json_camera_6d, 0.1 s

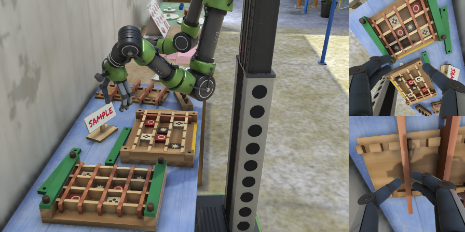R -316 -193 2148, -1 88 47, 97 12 -21, 19, tips 0 -18 145, 12 17 146, -12 17 146. L -196 -44 1281, -4 89 45, -79 -30 54, 59, tips 0 39 146, 12 -38 147, -12 -38 147. Base. Camera 914, 1 -88 -47
{"right": {"position": [-0.316, -0.193, 2.148], "rotation": [0.238, -0.453, 0.859, 0.971, 0.118, -0.207], "gripper": 0.019, "thumb": [0.000, -0.018, 0.145], "index": [0.012, 0.017, 0.146], "middle": [-0.012, 0.017, 0.146]}, "left": {"position": [-0.196, -0.044, 1.281], "rotation": [-0.617, 0.337, -0.711, -0.786, -0.304, 0.538], "gripper": 0.059, "thumb": [0.000, 0.039, 0.146], "index": [0.012, -0.038, 0.147], "middle": [-0.012, -0.038, 0.147]}, "base": [0.000, 0.000, 0.000]}

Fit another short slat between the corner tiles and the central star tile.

{"right": {"position": [-0.317, -0.190, 2.148], "rotation": [0.238, -0.453, 0.859, 0.971, 0.117, -0.207], "gripper": 0.019, "thumb": [0.000, -0.018, 0.145], "index": [0.012, 0.017, 0.146], "middle": [-0.012, 0.018, 0.146]}, "left": {"position": [-0.197, -0.044, 1.281], "rotation": [-0.617, 0.337, -0.711, -0.786, -0.304, 0.538], "gripper": 0.060, "thumb": [0.000, 0.039, 0.146], "index": [0.012, -0.039, 0.147], "middle": [-0.012, -0.039, 0.147]}, "base": [0.000, 0.000, 0.000]}
